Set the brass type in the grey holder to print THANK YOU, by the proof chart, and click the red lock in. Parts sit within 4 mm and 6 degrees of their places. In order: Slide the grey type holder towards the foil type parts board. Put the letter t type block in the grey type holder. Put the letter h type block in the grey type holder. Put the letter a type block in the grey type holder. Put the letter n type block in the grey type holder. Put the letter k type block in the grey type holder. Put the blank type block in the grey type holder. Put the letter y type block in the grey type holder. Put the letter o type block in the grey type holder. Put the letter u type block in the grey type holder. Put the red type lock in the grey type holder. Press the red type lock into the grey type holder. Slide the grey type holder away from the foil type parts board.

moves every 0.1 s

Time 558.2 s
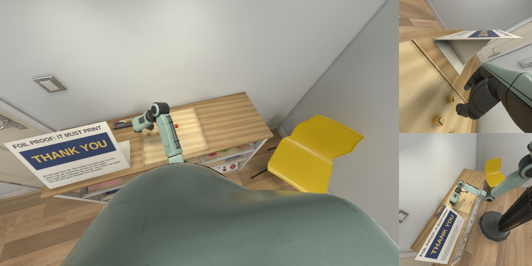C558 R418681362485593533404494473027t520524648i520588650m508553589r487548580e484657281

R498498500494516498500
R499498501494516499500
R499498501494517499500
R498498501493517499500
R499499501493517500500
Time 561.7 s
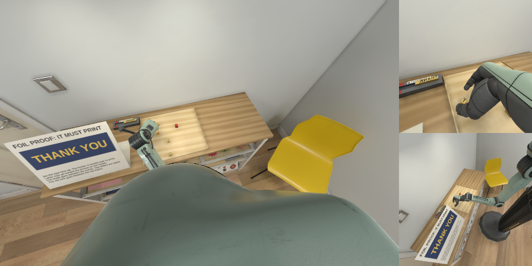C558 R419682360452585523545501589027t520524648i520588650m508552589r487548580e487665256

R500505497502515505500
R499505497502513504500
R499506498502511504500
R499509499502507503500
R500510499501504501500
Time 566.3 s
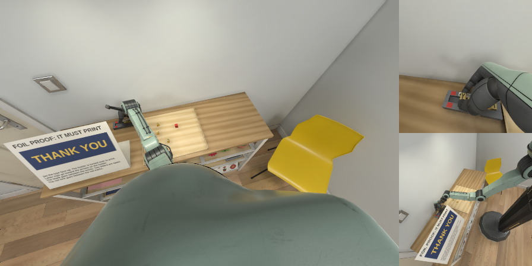C558 R372684386444580477483516597008t519536649i521570650m508554578r487550569e460640298

R500510502
R500510502
R501507501
R501505500
R501503500
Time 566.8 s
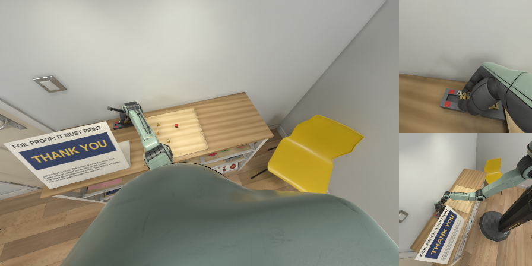C558 R372689386444580477483516597008t519536649i521570650m508554578r487550569e460639299

R500502501
hold
R500500501502500500500
R500500500504500501500
R501501499505500502500
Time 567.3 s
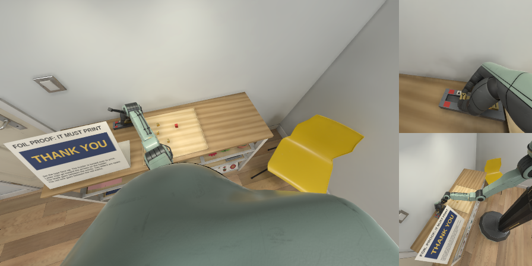C558 R372689387444580479483513598008t520535649i521570650m508554578r487550569e461640298

R502501499506500502500
R502502498507500502500
R502501498506500502500
R502501499504500501500
hold
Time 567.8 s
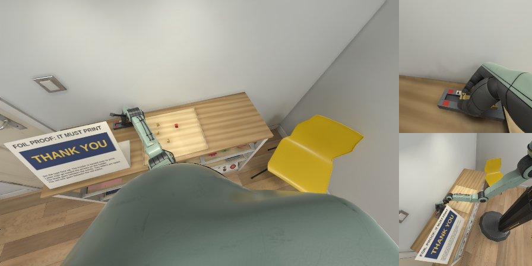C558 R373690386441580488482502598008t520535649i521570650m508554578r487550569e463645293

hold
R500500500t500506499i501495499
Rt500502500i500498500
R500499500t500499500i500500499
R500498500i500500499
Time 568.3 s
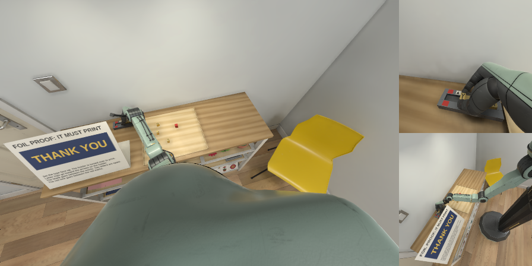C558 R373690386442580488482502598009t520534649i521571651m508554578r487550569e464645293

R500494500t500499500i500501500
R501490499t500499500
R506487495t500497500i499503500
R513486491t500494500i499509500m500500502r500499505
R520489486500501500500t500492500i499512500m500497505r500499506
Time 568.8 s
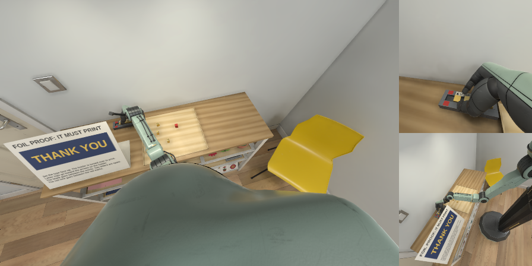C558 R376684384442580488482502598015t520530649i521575650m508554578r487550570e466647290

R526493482499502500500t500491500i499513500m500497506r500499507
R529495479499504500500t500494500m500500504r500499506
R531495478500505500500t500498500m499501506
R532497476500506500500t500501500m499501505
R533498475499508499500t500502500m500500503r500500501
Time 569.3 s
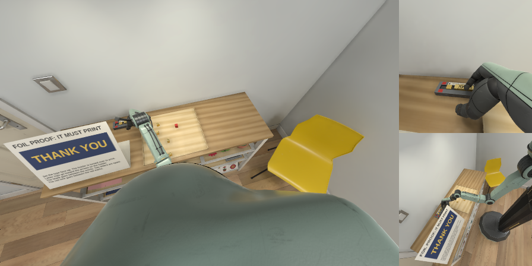C558 R392681373441580494491501600028t520523649i520588650m508552588r487548579e477658276

R535498474499510499500m500501502
R537498472500512500500
R538500471500514499500
R538500470499516499500
R535501472499517499500
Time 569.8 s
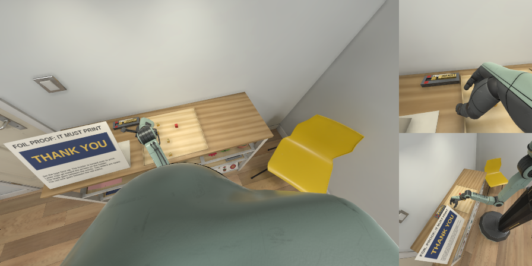C558 R412680358442581508516502599027t520524649i520588650m508553589r487548579e489665255

R533501474500517499500
R530501476500517499500
R528501478499518499500
R525502479499518499500
R523503480499517499500
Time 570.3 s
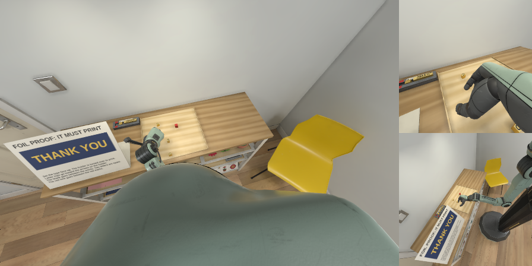C558 R429680345449581527549502587027t520524649i520588650m508553589r487548579e499666240

R522502481499517499500
R521502482499518498500
R520503483499518498500
R519503484499517499500
R518504484499517499500
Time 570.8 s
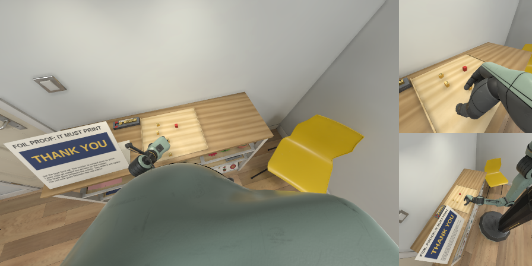C558 R442681336461583541575502567027t520524649i520588650m508553589r487548579e504666236

R518504484499518499500
R518504485499518499500
R517504486499518499500
R515505487499516499500
R514506488499513499500
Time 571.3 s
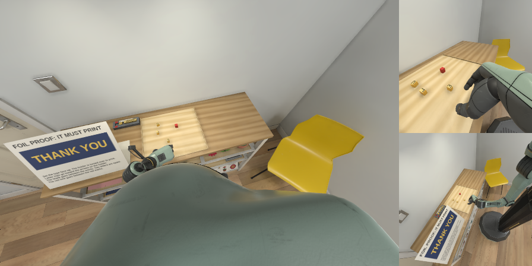C558 R452683328477583551592502539027t520524649i520588650m508553589r487548579e504666237

R513509490499509499500
R511510492499505500500
R506507496499502500500
hold
hold
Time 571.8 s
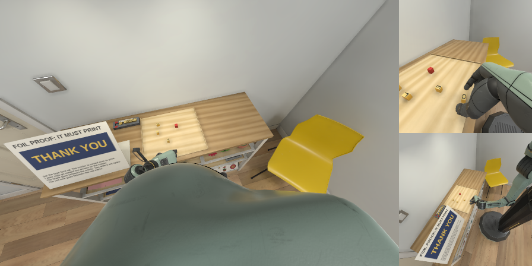C558 R457687324482584552595501530027t520524649i520588650m508553589r487548579e506666235

hold
R500499500499497500500t500499500i500501500
R500498501499493499500t500495500i500504500
R499497503498489499500t500492500i500507500
R498497504497486499500t500491500i500509500
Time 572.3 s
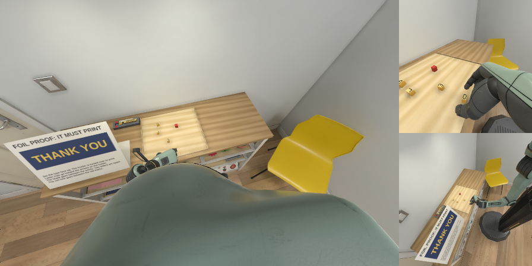C558 R457686325478585548592501539034t520520649i520592650m508553590r487548579e508666234

R496496506497484498500
R495496508497483498500
R492496511497482498500
R490497512497482497500
R489497513498483497500
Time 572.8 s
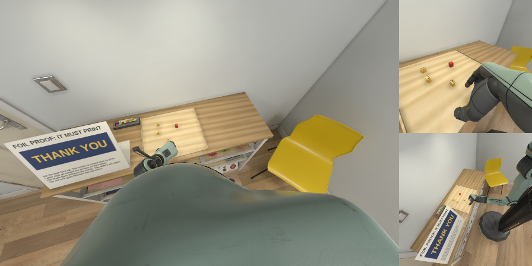C558 R452684329469589533574501567043t520514649i520599650m508553590r487548579e508666231

R488497513498483498500
R487497514498483497500
R486497515498483497500
R484497517498483497500
R482497518499483497500
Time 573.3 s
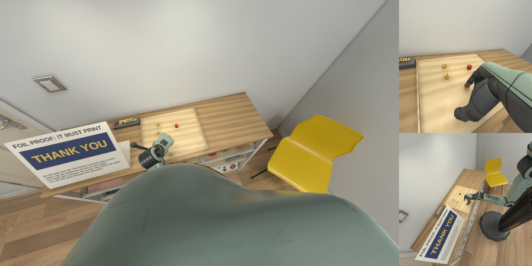C558 R445683337466592518548501588043t520514649i520599650m508553590r487548579e502666237

R481497518499483496500
R480497519499482496500
R478497520499482497500
R477498521499482497500
R477498521500482496500
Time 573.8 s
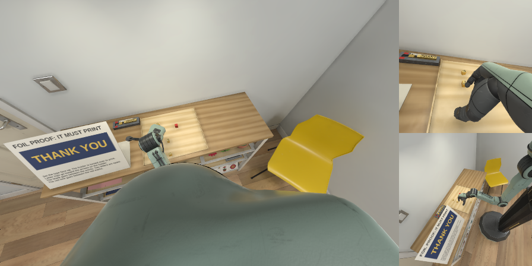C558 R433682348469595504515501599043t520514649i520599650m508553590r487548579e493666250

R476498521500483496500
R474498521500483496500
R473497521501482496500
R473498522501482497500
R472498522501483497500
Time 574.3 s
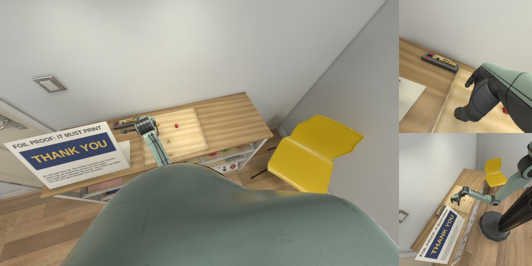C558 R419681359477597494480501598043t520514649i520599650m508553590r487548579e483662267

R471498521502483497500
R470499521502482497500
R470499521502482496500
R470499520502483497500
R469499519503483497500
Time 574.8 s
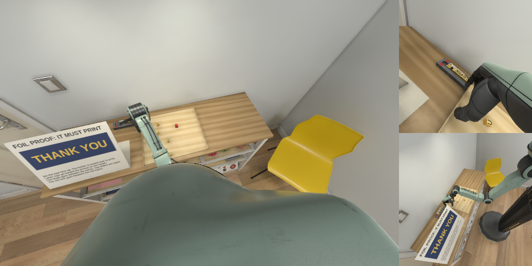C558 R403680371487599491448501586043t520514649i520599650m508553590r487548579e472653284

R469500518503483497500
R469500516503482498500
R469501515503482498500
R470501513503483498500
R471502510504483498500
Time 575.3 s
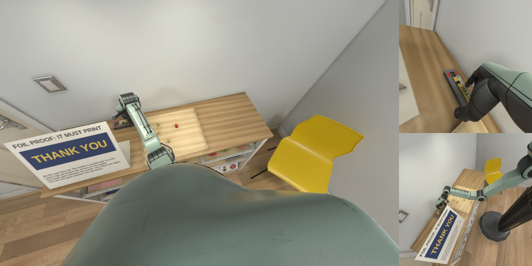C558 R386680380496600493422501563043t520514649i520599650m508553590r487548579e461640298

R471503506504483498500
R473504503504483499500
R477506498504485499500
R481508493503487499500
R488511490502491500500
